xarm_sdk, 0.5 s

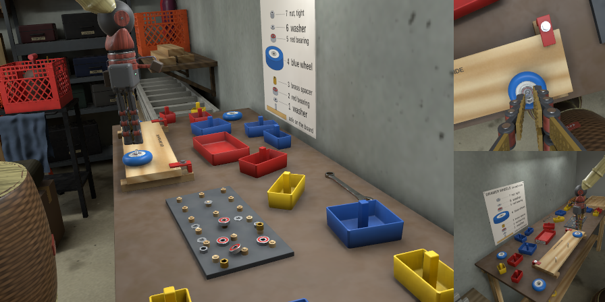R 429 64 114, 0 -1 -100, -37 -93 1, 12. Base. Camera 274 -958 387, 34 88 -31, 92 -39 -7
arm.set_servo_cartesian([429.1, 64.1, 113.6, 179.4, -0.2, -21.5])
arm.set_gripper_position(78)
base.move(0.0, 0.0, 0.0)

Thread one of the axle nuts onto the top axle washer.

arm.set_servo_cartesian([429.2, 67.9, 100.6, 179.9, 0.1, -19.1])
arm.set_gripper_position(51)
